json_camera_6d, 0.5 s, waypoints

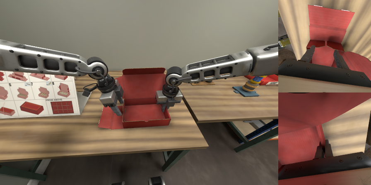R 136 91 499, 1 74 68, 100 -6 5, 6. L -90 69 441, 23 72 66, 2 -68 73, 62. Base. Head -6 42. Camera 428, 0 -75 -67
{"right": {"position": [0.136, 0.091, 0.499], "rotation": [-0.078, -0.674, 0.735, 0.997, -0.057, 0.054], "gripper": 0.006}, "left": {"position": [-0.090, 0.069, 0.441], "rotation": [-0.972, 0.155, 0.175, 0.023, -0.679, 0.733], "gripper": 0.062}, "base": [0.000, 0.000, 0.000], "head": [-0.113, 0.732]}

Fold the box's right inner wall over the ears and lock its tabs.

{"right": {"position": [0.135, 0.106, 0.512], "rotation": [-0.085, -0.667, 0.740, 0.996, -0.054, 0.067], "gripper": 0.000}, "left": {"position": [-0.137, 0.066, 0.441], "rotation": [-0.807, -0.325, 0.494, 0.585, -0.561, 0.586], "gripper": 0.000}, "base": [0.000, 0.000, 0.000], "head": [-0.112, 0.731]}
